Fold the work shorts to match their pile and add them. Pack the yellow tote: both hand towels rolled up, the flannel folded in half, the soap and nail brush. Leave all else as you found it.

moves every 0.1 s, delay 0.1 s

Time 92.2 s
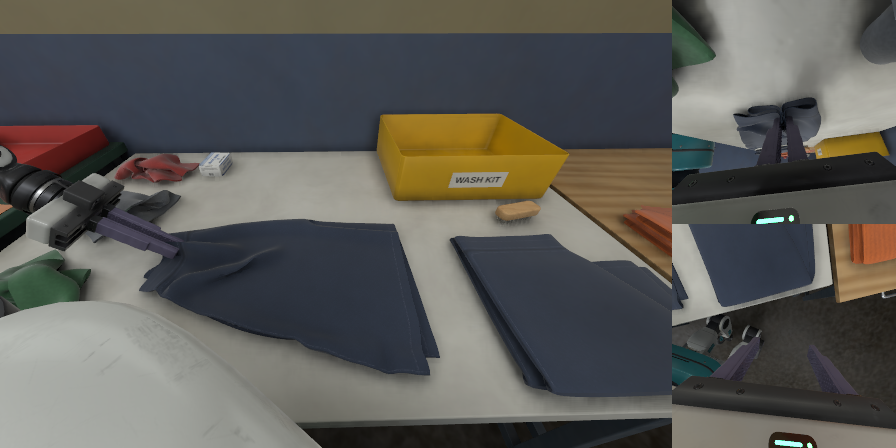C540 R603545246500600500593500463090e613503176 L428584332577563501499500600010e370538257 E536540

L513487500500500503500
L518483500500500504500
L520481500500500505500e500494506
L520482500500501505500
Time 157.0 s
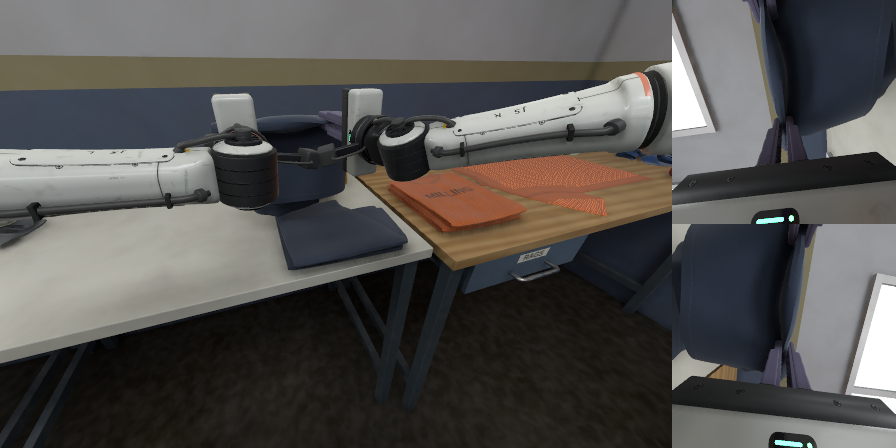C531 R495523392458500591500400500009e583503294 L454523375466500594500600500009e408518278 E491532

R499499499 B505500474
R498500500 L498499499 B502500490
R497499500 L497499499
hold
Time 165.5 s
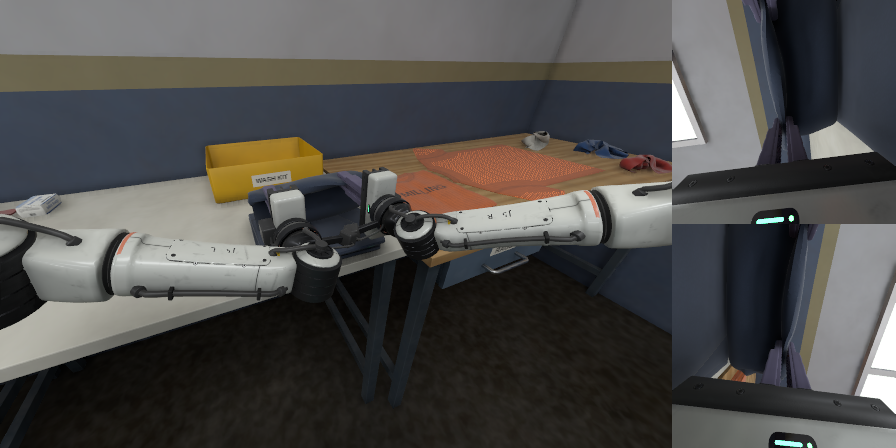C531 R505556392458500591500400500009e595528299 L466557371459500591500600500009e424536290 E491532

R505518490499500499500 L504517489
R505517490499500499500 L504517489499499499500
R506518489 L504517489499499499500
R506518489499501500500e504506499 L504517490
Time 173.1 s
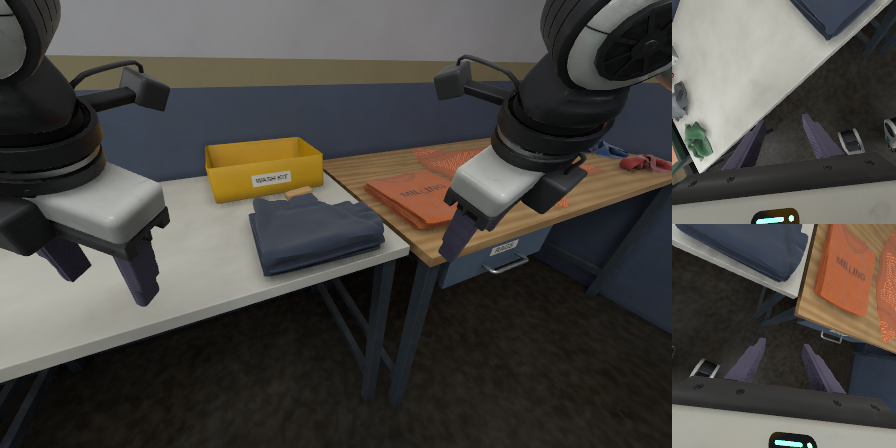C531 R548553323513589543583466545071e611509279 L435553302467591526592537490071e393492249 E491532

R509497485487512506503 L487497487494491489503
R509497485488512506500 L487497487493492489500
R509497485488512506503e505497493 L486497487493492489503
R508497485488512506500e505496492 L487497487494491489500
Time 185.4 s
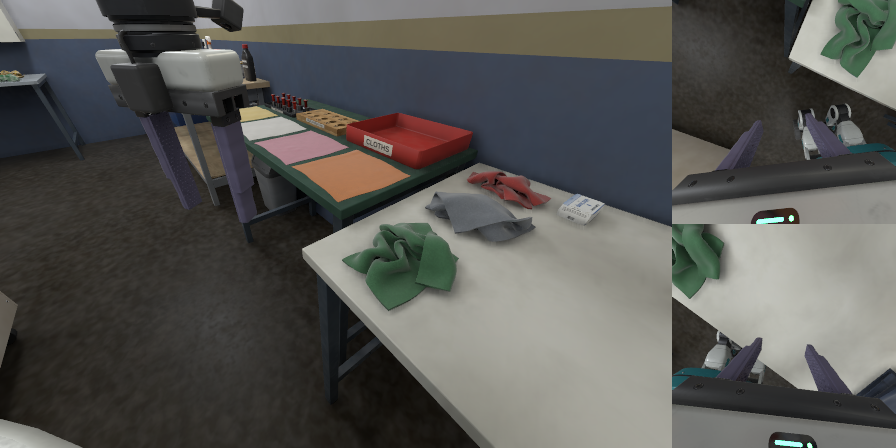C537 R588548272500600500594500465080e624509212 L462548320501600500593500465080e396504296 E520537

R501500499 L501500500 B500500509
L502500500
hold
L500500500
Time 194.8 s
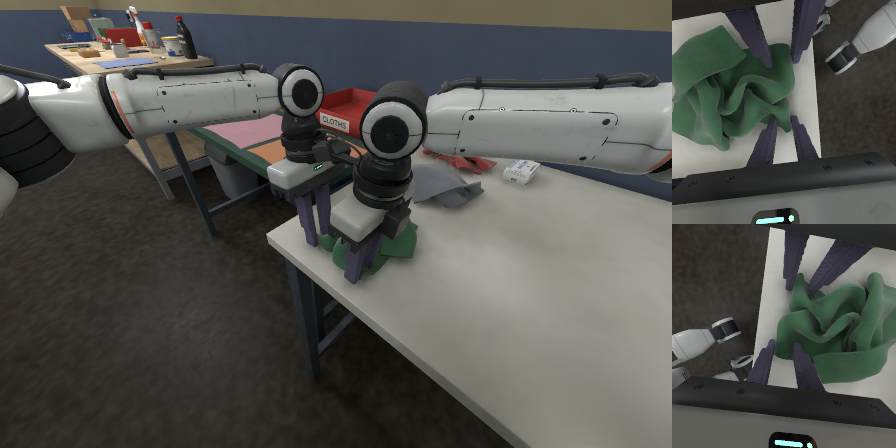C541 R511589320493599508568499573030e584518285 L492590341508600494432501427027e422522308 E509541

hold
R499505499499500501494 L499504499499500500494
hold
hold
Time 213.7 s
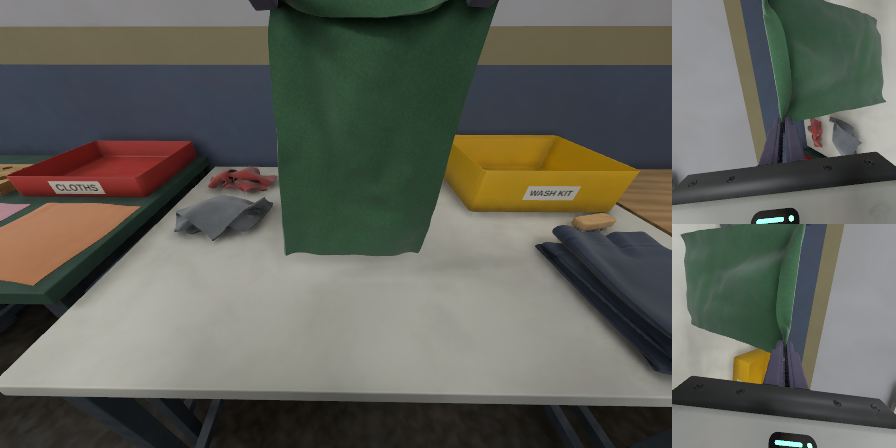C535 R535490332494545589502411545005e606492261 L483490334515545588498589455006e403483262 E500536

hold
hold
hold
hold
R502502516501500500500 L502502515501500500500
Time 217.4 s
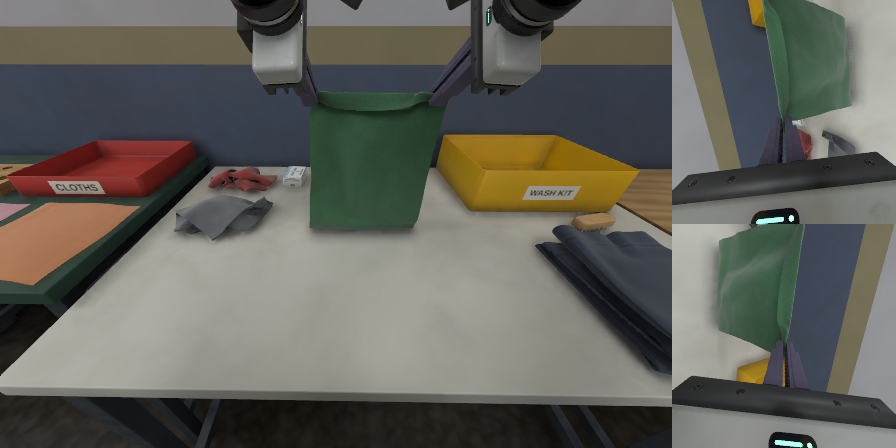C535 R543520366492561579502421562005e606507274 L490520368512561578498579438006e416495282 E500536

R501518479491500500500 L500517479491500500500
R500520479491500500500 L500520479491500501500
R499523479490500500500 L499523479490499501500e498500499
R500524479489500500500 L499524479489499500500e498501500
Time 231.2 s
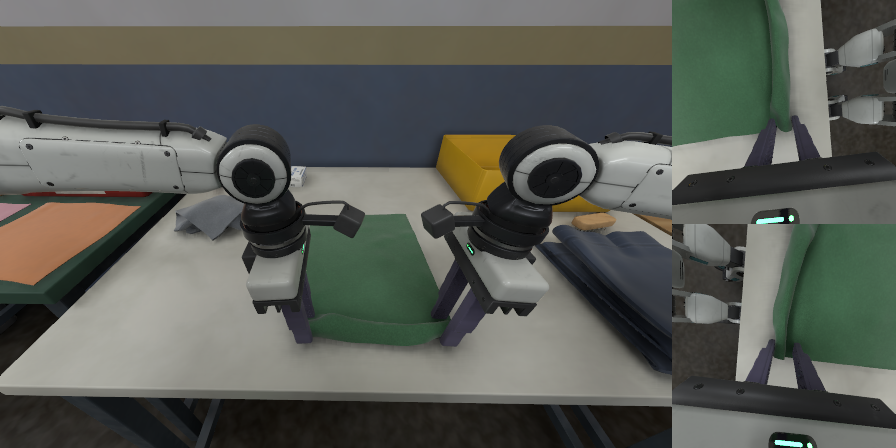C535 R542590305490600500502500600034e616527273 L488590306510599500498500400034e409516291 E500536

hold
R500500500500500500511 L500501500500500500511
hold
hold
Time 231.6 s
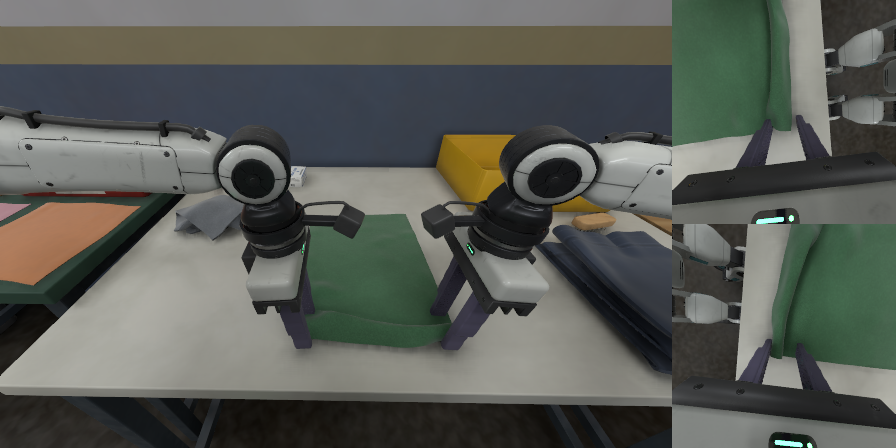C535 R542590305490600500502500600045e616527273 L488590306510599500498500400045e408516290 E500536

hold
R502495500500500503505 L498495501499500497505
R506485500500500509500 L495486501499500492500
R508478500500500512505 L492478500500500488505
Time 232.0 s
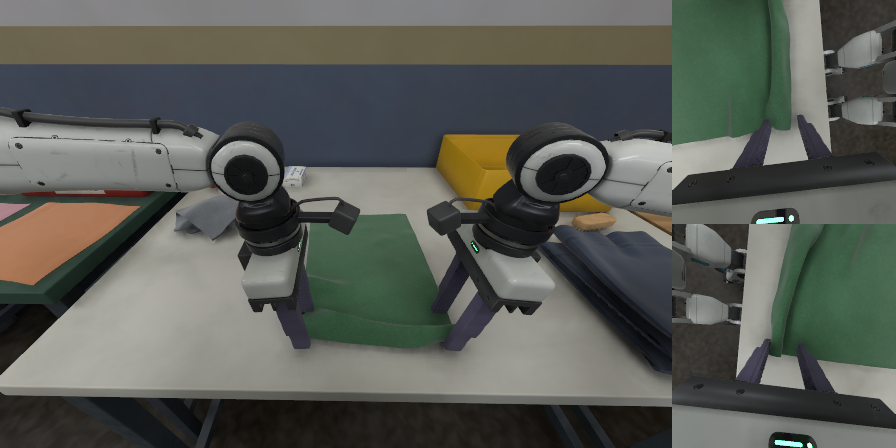C535 R542589305487599500502500600050e617527272 L488589306514599499498500400050e407516290 E500536

R509476500500500513500 L491475500500500487500
R509476500500500513505 L491476500500500487505
R509477500500500513500 L492476500500500487500
R507482500500500510500 L493481500499500490500
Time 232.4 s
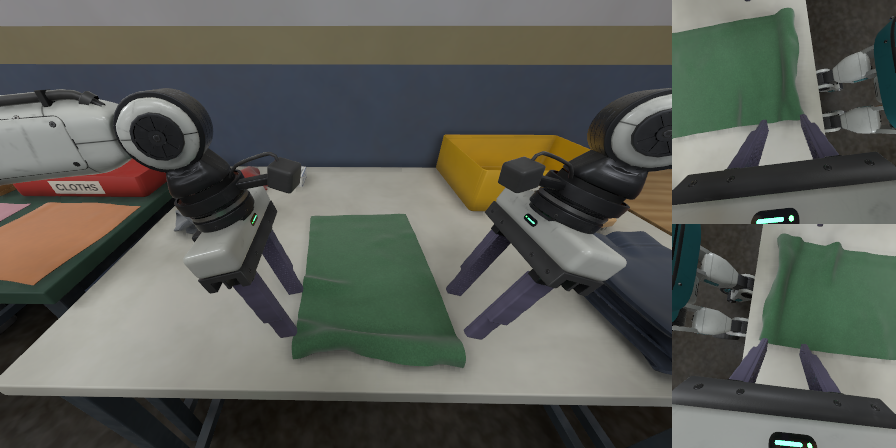C535 R546578305467595501502500600060e626530261 L484578306533595500498501400060e393519282 E500536

R503491500500500505500 L497491500499500495500
L500499501e498498498
hold
R500501500 L500500500
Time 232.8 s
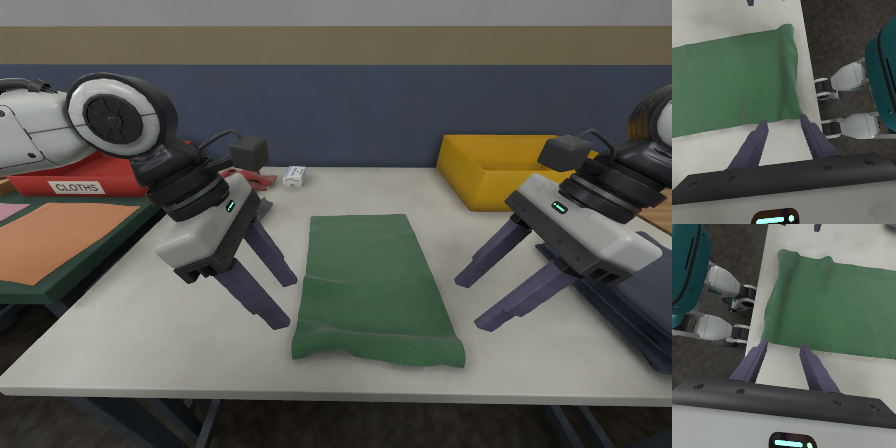C535 R548575305461592501502500600060e629531256 L483575306539592499498500400060e387521278 E500536

hold
hold
R501496499497507501500 L498496500497494499500
R502492499493513502504 L497492499493488498504
R502490499492516503500 L497490499492485498500
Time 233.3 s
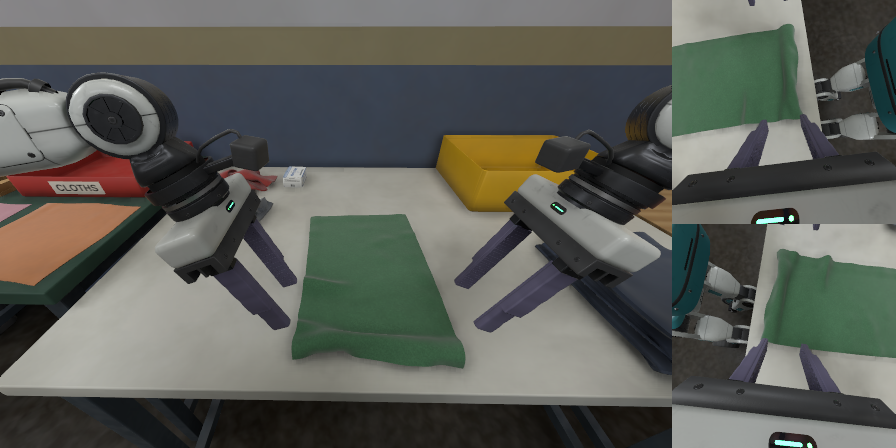C535 R548574305460592501506502600060e629531256 L482574306540592499501498400060e387521278 E500536

R502490499492516503500e501494495 L497490500492484498500
R503490499492516503497 L496490500491484497500
R502489499492516503500 L496490499491485497505
R502490499492515503500 L497490499492485498500
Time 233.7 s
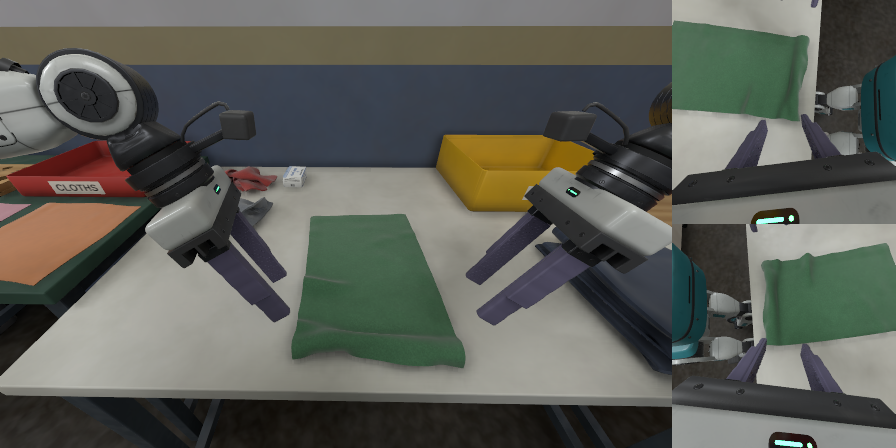C535 R549570304456590500530515594064e630529254 L481570306543590497524485404064e385520275 E500536

R502490499492515503500 L497490500492485498497e496494493
R502490499491516502500 L496490500492485498500
R502490498491516502500 L496490500492485498500
R502490499492515503500 L497490500492485497500
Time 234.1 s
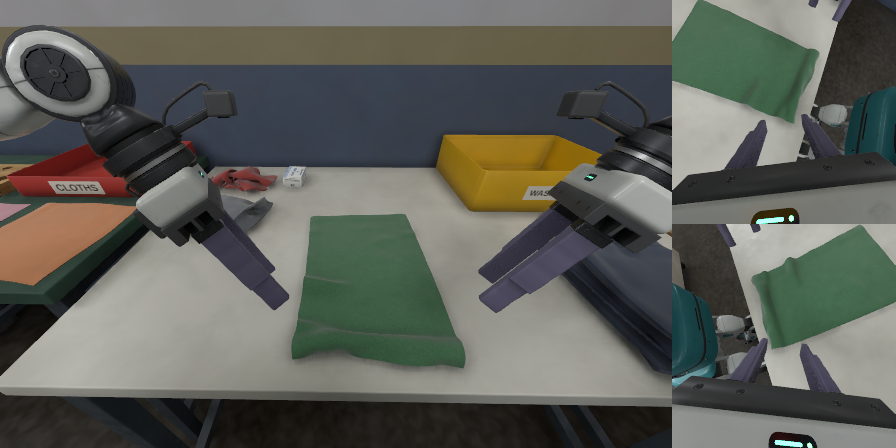C535 R550565304453588499550528582061e630529252 L479565306547588496545473415065e383519272 E500536

R503490499492515503504 L497490500492485497500
R503490499492515503500 L497490500492485498500
R502490499492516503500 L497490500491485498500
R502491499492516503500 L497490500491485497500
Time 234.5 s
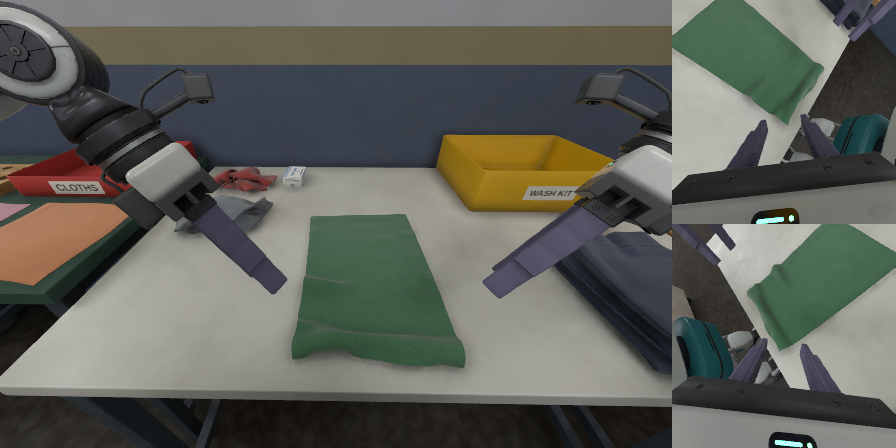C535 R551561303449586500566539564061e631529250 L478561306551586497562461431062e381518270 E500536

R501491500492515503500 L497491500492485497504
R498495499491514503500 L501496499491486497500
R495501498489513504500 L505501498489487497500e499499498
R493504498488513505500 L507503498488487496500e499499498
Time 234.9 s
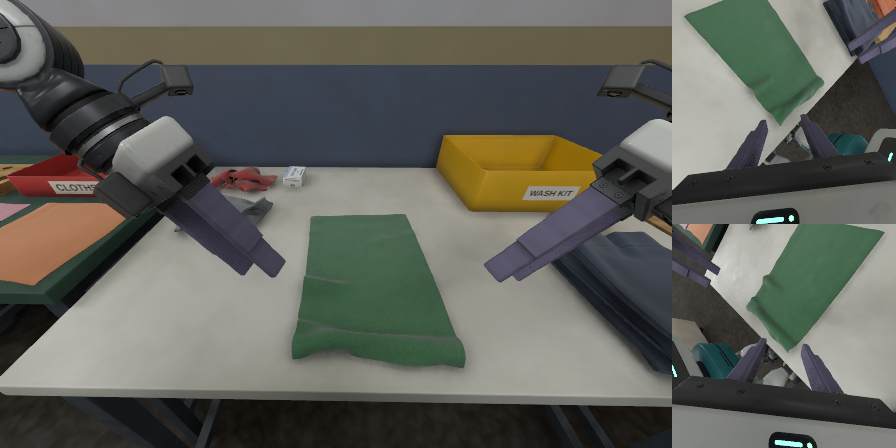C535 R551557303445584502576549542065e632529248 L477558306555583498573450453065e379518267 E500536

R493503499489513505503 L507503498489487496497
R492503498489512505500 L506503498489488496500
R493503498489512505500 L507503498489488495500
R493503499489513505500 L507503498489487495500
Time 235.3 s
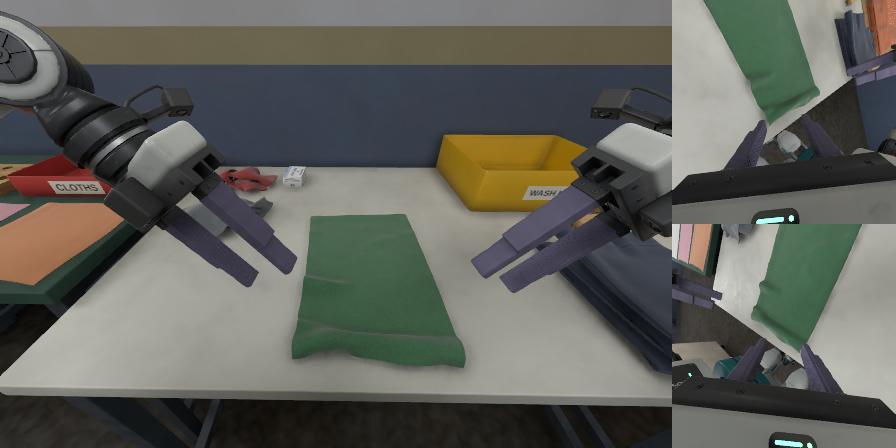C535 R548559302439579499578560517065e633530247 L480559305561579494577440477066e378518267 E500536

R493503499489513505503 L507503498489487496500
R492503499489512505495 L507503498488488496500
R492503499489512505500 L507503498488488496500
R493503498489513504500 L507503499489487496500
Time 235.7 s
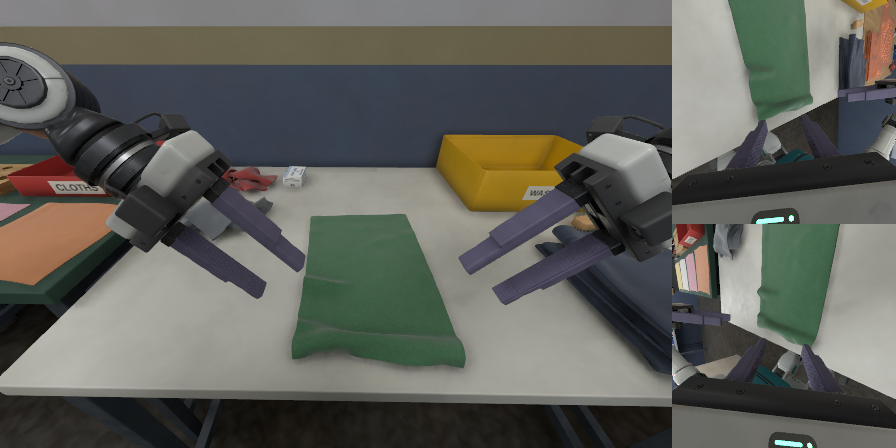C535 R545560302433574498574567491063e633532245 L483560304567574493574433503063e377520266 E500536

R494502499489513504500 L507502499489487496500
R493502499489513505500 L507503498489487496500
R493503499489513505500e502501492 L507503499489487495500e497500495
R493503499489513505500e502500492 L507503499489487495500
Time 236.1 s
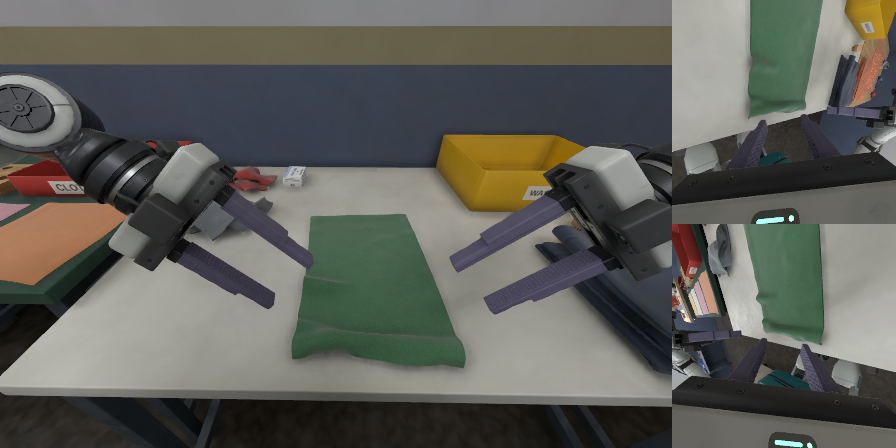C535 R541561301428569500565568466063e634533243 L486561303572569495567432529063e376522265 E500536

R493503499489512505500 L507502499489488496500
R492506499488511505500 L508505498487489496500
R491508499486509506500 L509508498486491495500
R490509499486508506500 L509510498485492495500
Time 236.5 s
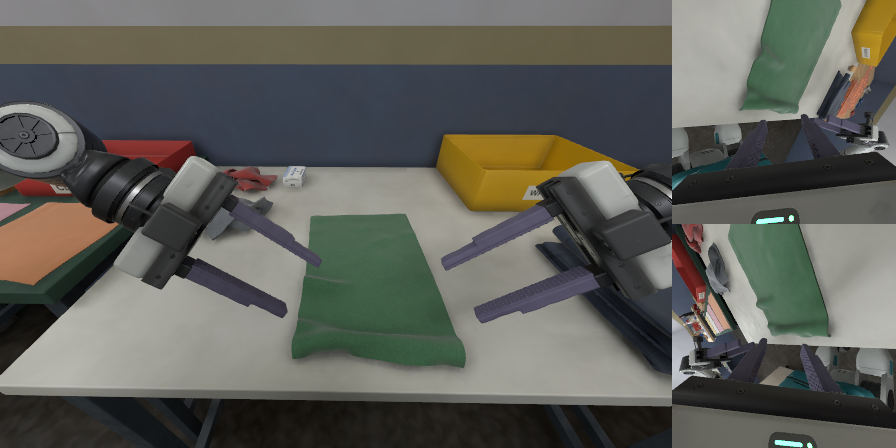C535 R538563301423564502551564443063e635534241 L490563303577564496556436553063e375522264 E500536

R491509499486509505500 L509510499485491496500
R491509498486509505500 L509509498486491496500
R491509499486509506500 L509509498486491495500
R491509499485508506500 L509509499485491495500
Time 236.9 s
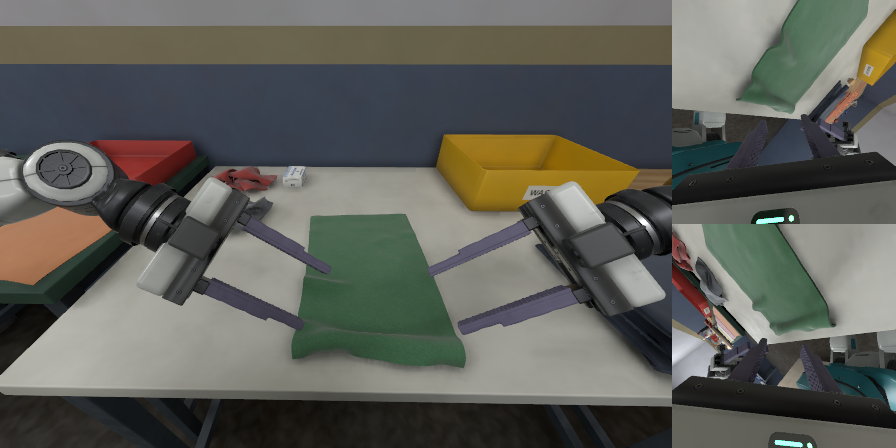C535 R534567300418557500538554424063e635536241 L494567302582557493543446572063e376525265 E500536

R491509499485508505500 L509509499485492495500
R491509499486509505500 L509509498485492495500
R491509499486509506500 L509509498486491495500e500515503
R491509499486509506500 L509509498486491495500e500519503
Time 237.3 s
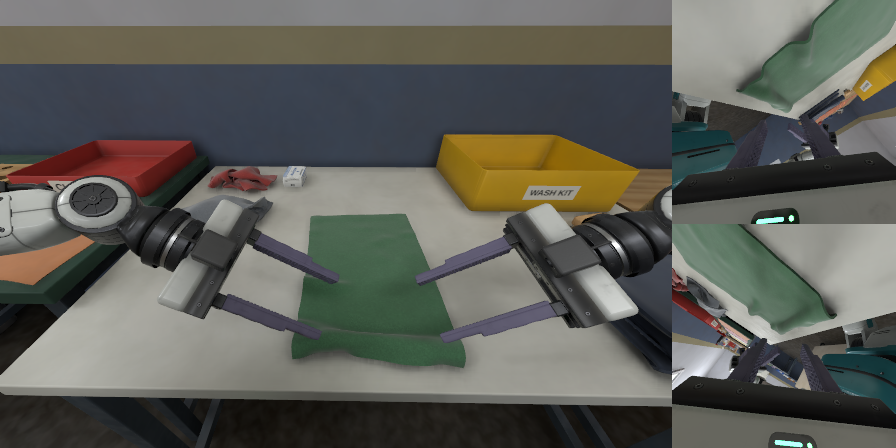C535 R530571300413550499523538410063e635537241 L498571301587549492529462588063e376529267 E500536

R491509499486508505500 L509509499485491495500e499519502
R491509499485508505500 L509509500485491495500e501518503
R491509500485509506500 L509509499485492496500e500518502
R491509500486509506500e501506499 L509509499486492496500e500518501
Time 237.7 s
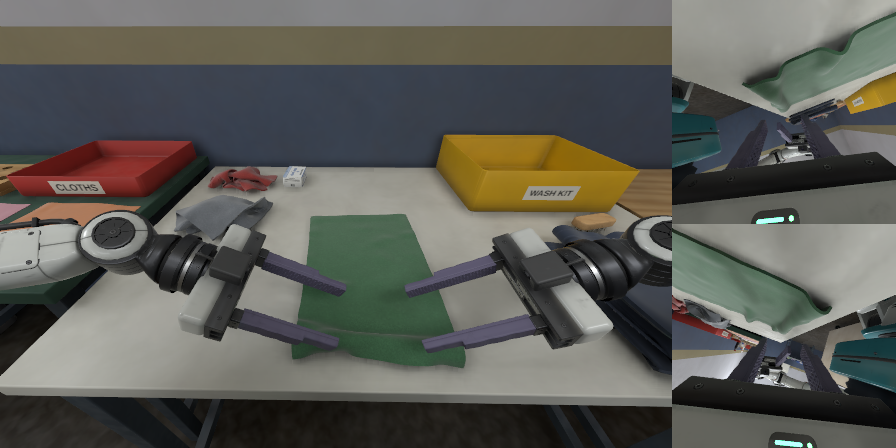C535 R526575300409542500508518402063e635539242 L502575301591541494515482597063e376537268 E500536

R492508500487508505500e500502501 L508508499487492495500e500517500
R494504500492505503500 L505504500492495497500e500508500
R498502500 L501502500497498499500e499503499
L500500500
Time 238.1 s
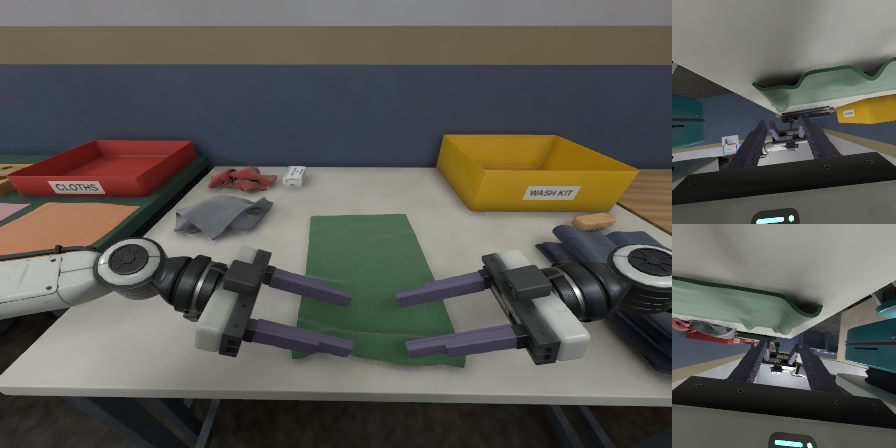C535 R523578300406535503496500400063e635540242 L505578300593535496504500600063e376543269 E500536

hold
hold
hold
R500506500 L500506500
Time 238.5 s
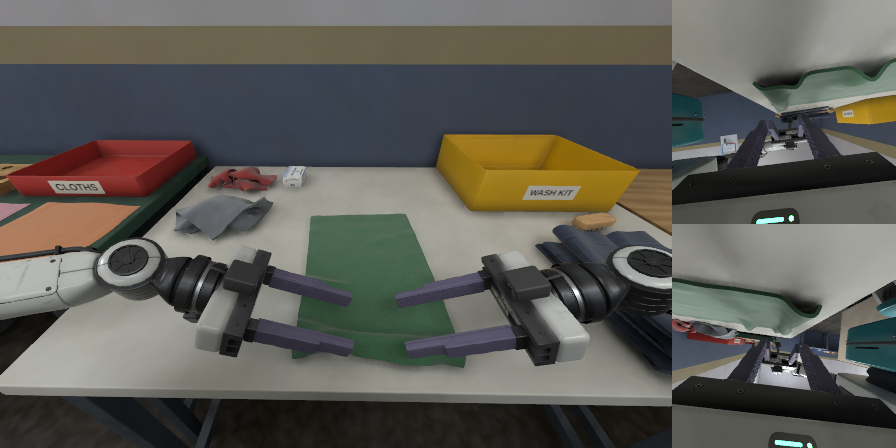C535 R523578300406535503496500400063e635540242 L505578300594535496504500600063e376543269 E500536

R499512500500500500504 L501512500500500500504
R499514500 L501514500
R499513500 L501514499
R499514499 L501514499
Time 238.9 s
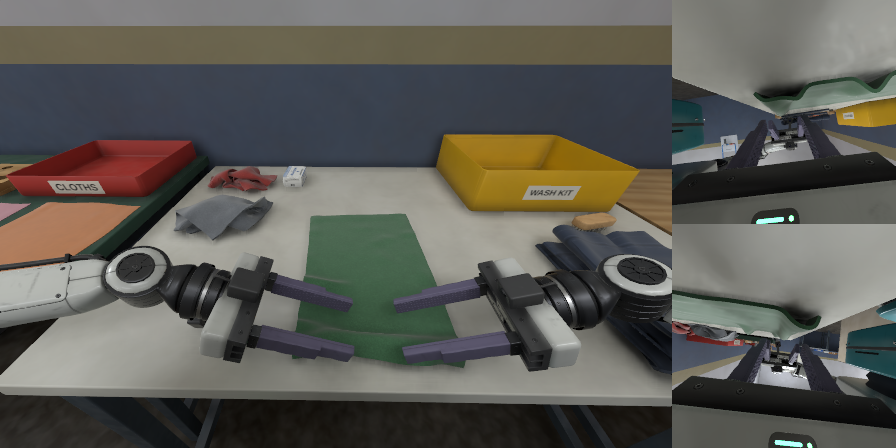C535 R522582300406535504496500400063e634541243 L505582300594535496504500600063e376545269 E500536

R499514499500500500505 L501514499500500500505
R499514500 L501513500
R499512500500500500497 L501512500500500500497
R500507500 L500508500
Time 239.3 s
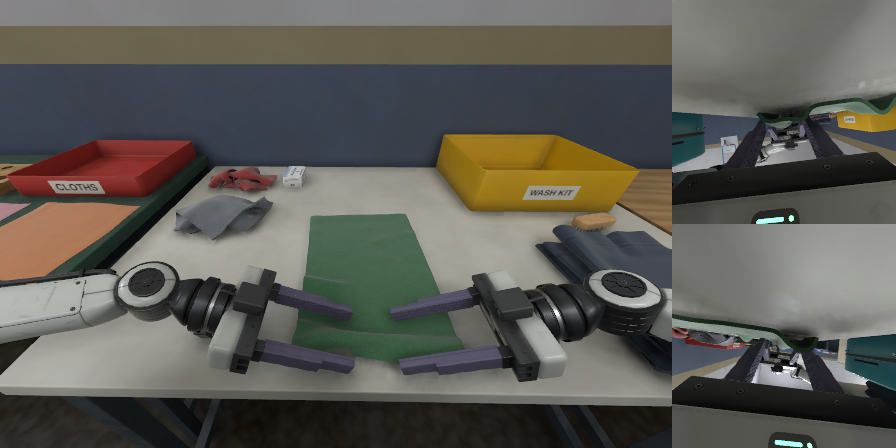C535 R522588299406535503496500400068e634543245 L506588300594535496504500600068e377549269 E500536

hold
R500505500499500499507 L500505500499500501507
hold
hold
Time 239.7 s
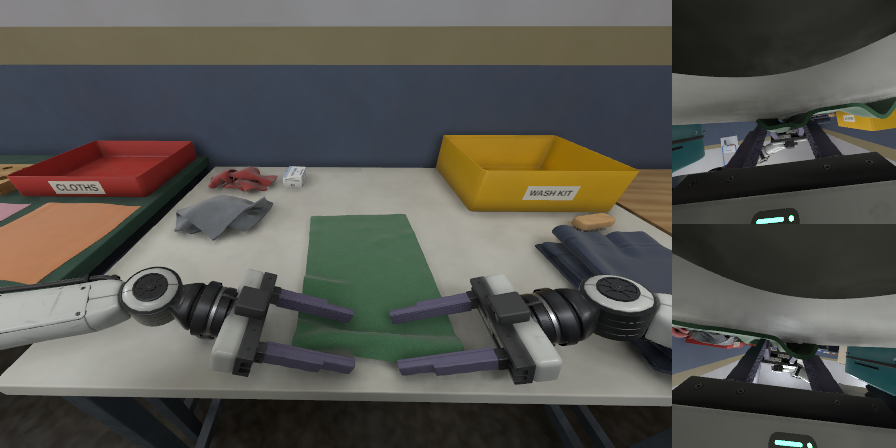C535 R522589300406534504496502400065e634543245 L506589300594534497504498600065e377550269 E500536

hold
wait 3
R500504499498500499492 L500505499498500502493
hold
hold
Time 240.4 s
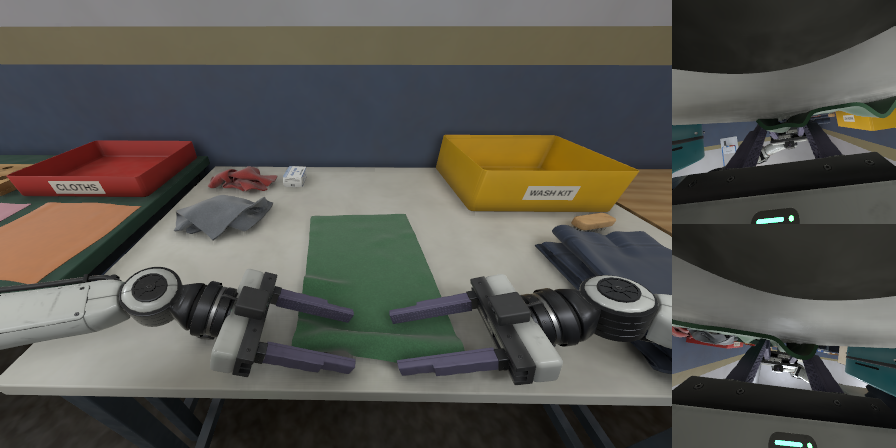C535 R522589300406534505496502400065e634543245 L506589300594534498503498600065e377550269 E500536

hold
hold
hold
R500504499498499498494 L499505498497501501494
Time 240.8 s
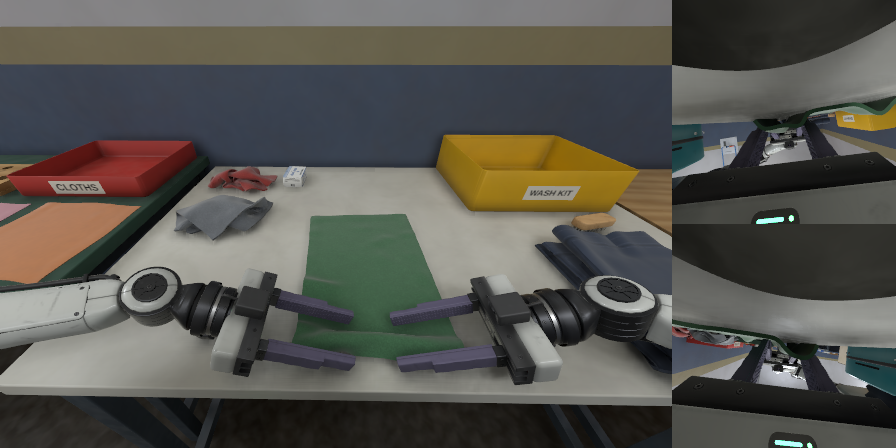C535 R522589300406534505496502400057e634543245 L506589301594534498503498600059e377550269 E500536

hold
R500505499498500499500
hold
R500504499498500499493 L500505499498500502493
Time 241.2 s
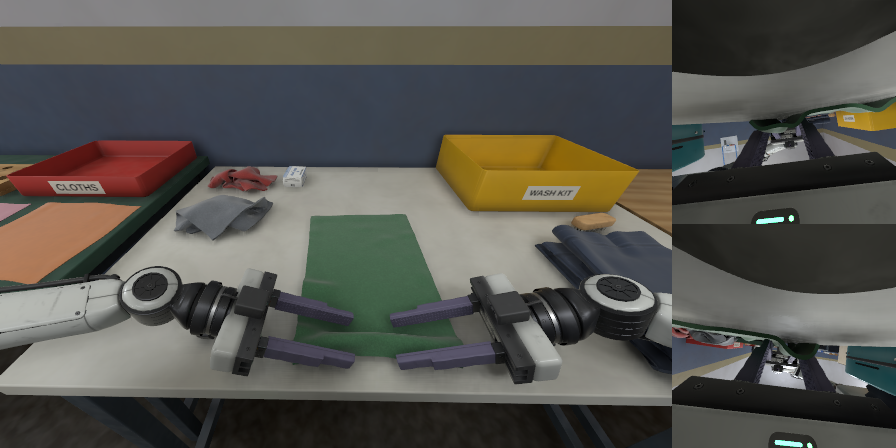C535 R522589300406534504496501400052e634543245 L506589301594534497504498600053e377550269 E500536

hold
L500505498498500501497
hold
R500505498499499499493 L499505498498501502495
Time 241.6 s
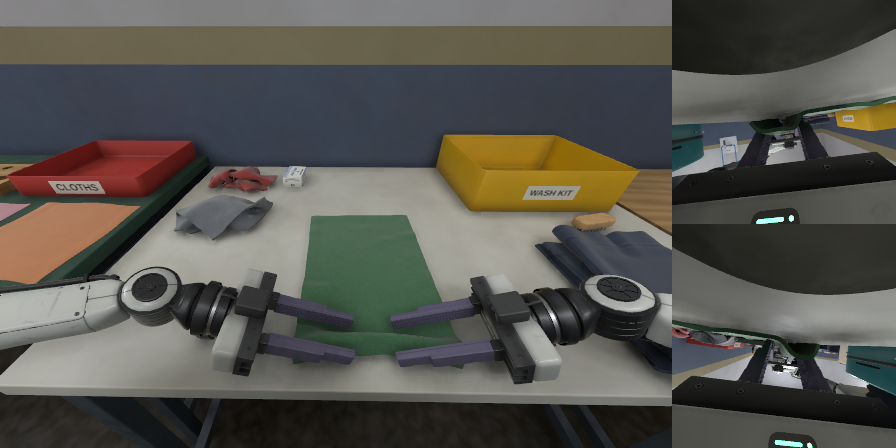C535 R522589300406534505496501400045e634543245 L506589301594534498503498600044e377550269 E500536

L500505498498501502500
hold
hold
R501505499498500499493 L500505498498500501493
hold
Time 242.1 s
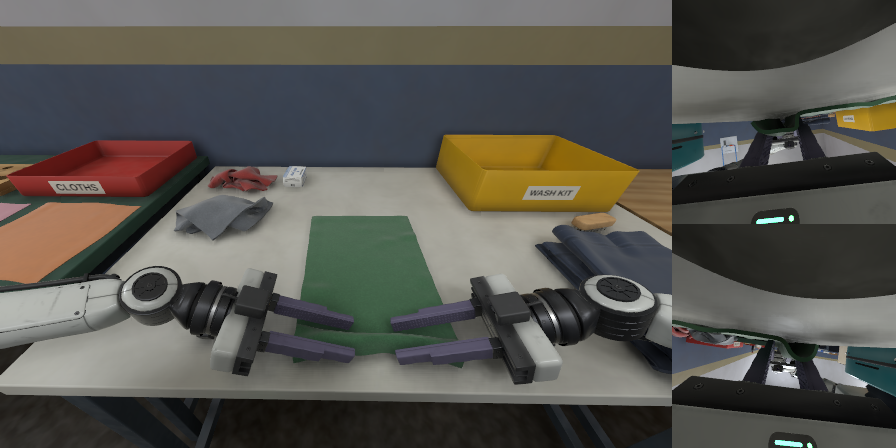C535 R522589300406534504496502400038e634543245 L506589301594534497503498600039e377550269 E500536

hold
hold
R500505499498499498493 L500505498498501502493
hold
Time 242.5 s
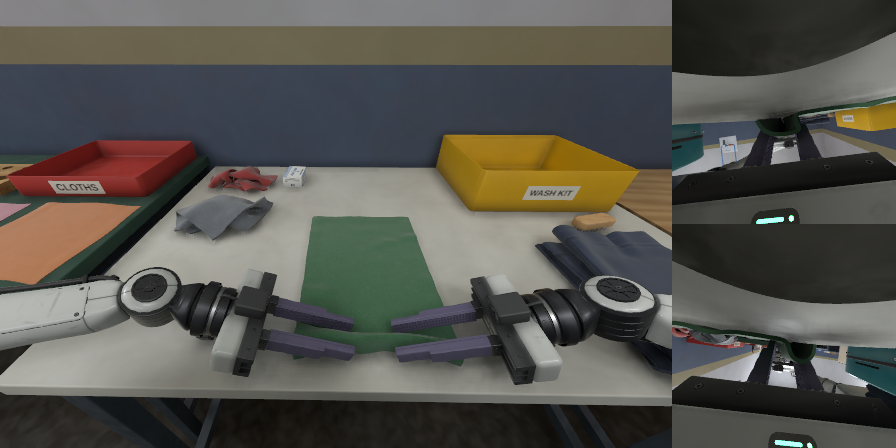C535 R522589300406534504496501400025e634543245 L506589301594534498503499600026e377550269 E500536

hold
hold
R500505498499500499494 L500505499499501501493
hold
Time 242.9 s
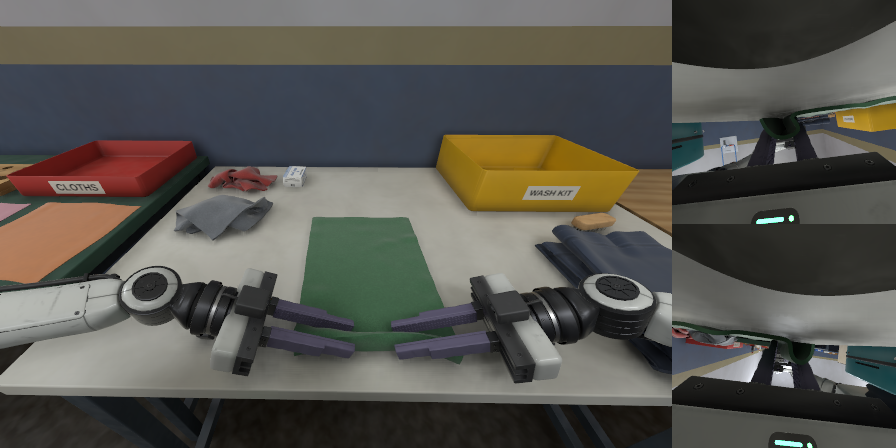C535 R522589300406534504496501400019e634543245 L506589301594534497503499600019e377550269 E500536

hold
hold
R501505499499499498492 L500505498498500502493
hold
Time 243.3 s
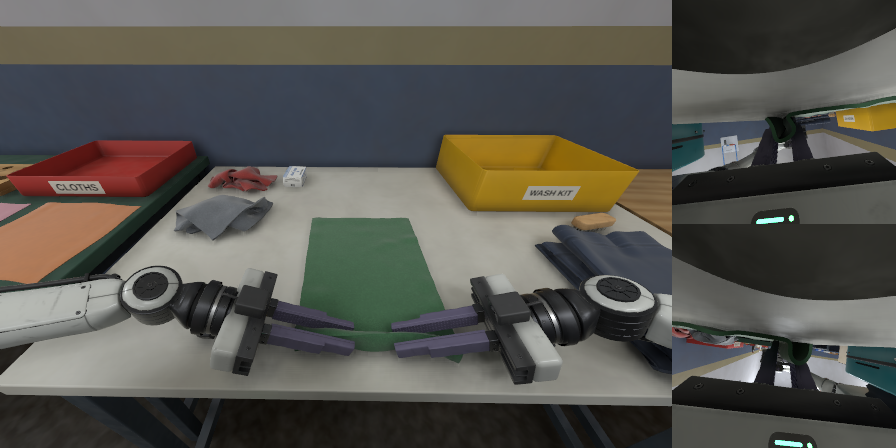C535 R522589300406534504496501400012e634543245 L506589301594534497503499600014e377550269 E500536

hold
hold
R500505499499500499496 L499505498499501501494
hold
hold
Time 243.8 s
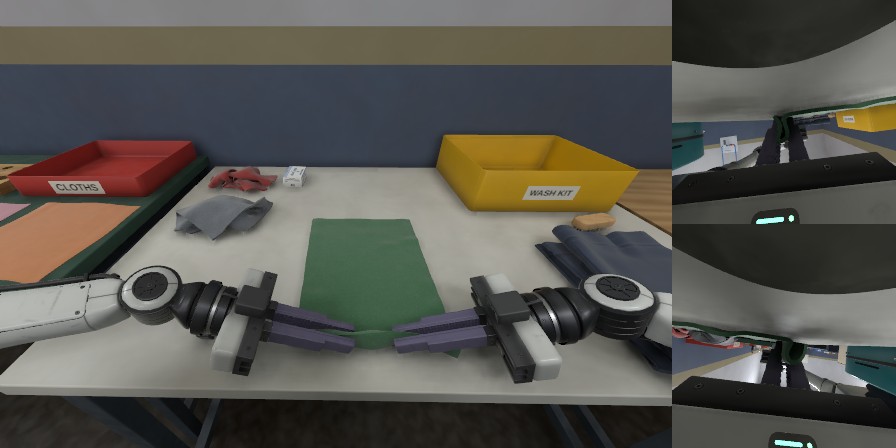C535 R522589300406534504496501400008e634543245 L506589300594534497504499600012e377550269 E500536

L500505499
L500505499499500502494
hold
L499505499499500501495
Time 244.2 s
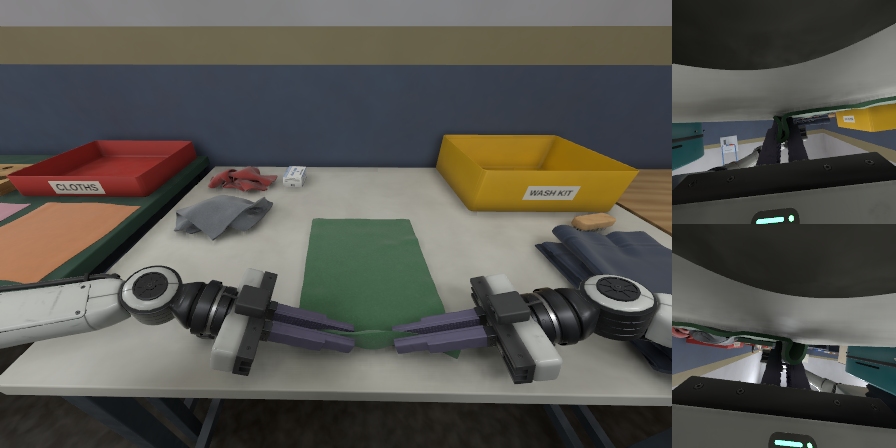C535 R522589300406534504496501400008e634543245 L506589300594534497503499600011e377550269 E500536

L499505499499500501495
L500505499499501502495
L500505499499501502500
hold
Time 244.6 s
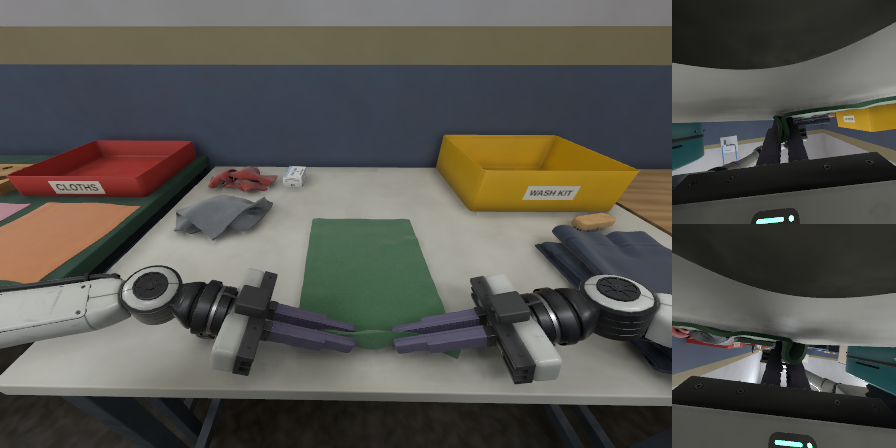C535 R522589300406534504496501400008e634543245 L506589301594534497504499600010e377550269 E500536

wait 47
R500500500499500500500 L500501500499500500500
R500492501499500503500 L500492501499500497500
R500484503499499505500 L501484503499500494500
R500479504500499506500e500504498 L501479504500500493500e498512494
